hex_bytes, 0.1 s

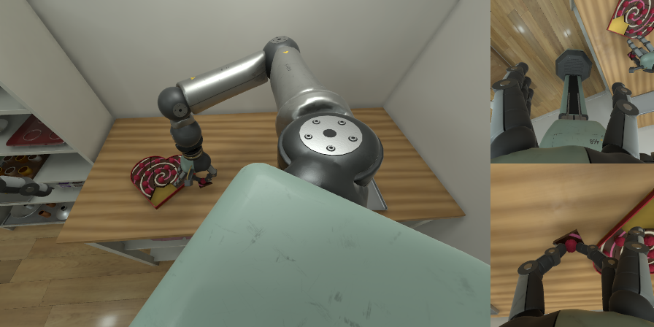R -155 580 346, -1 100 0, -100 -1 0, 13, tips 0 -18 145, 23 89 140, 0 13 146, -23 87 140. L -332 238 60, 0 100 0, 50 0 87, 126, tips 0 76 145, 23 -74 147, 0 -74 147, -23 -74 147. Base. Head -60 54. Camera 1463, 0 81 58, 100 0 0

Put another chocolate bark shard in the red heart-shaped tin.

84395A7FF7F9803753FF2800800800800800800800800800800800800800800800800800800000800800800800800800800800800800800800800800800800800
